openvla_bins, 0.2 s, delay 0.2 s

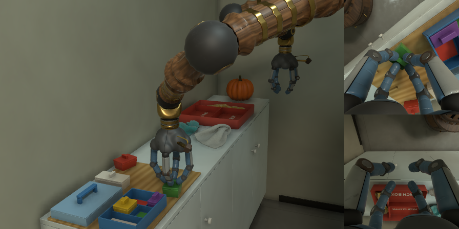R 545 -124 1850, 4 95 29, -94 13 -31, 51, tips 0 -35 179, 35 0 179, 0 35 179, -35 0 179. L 0 211 1246, 4 96 29, -28 29 -91, 16, tips 0 17 179, 22 0 180, 0 -19 179, -24 0 179. Base. Camera 1391, -4 -96 -29

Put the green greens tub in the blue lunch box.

128 128 128 128 128 128 66 128 128 128 128 128 128 128 128 128 128 128 128 128 128 128 128 128 128 0 128 127 128 127 128 127 128 130 127 130 128 127 128 128 128
